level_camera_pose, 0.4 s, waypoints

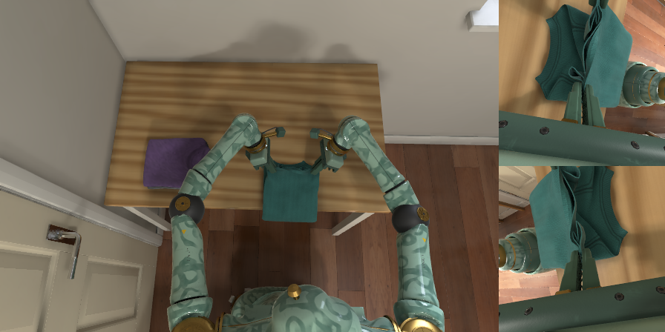R 185 1136 359, -43 85 -30, 3 35 94, 4. L 47 1130 364, 42 85 -33, -4 -34 -94, 4. Base. Camera 2015, -3 95 31, 100 3 0
R546784340457585470503535594004 L512782341542585467496466406004 B500500500

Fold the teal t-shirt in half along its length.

R546790342457585470503535594004 L512788343541585468496466406000
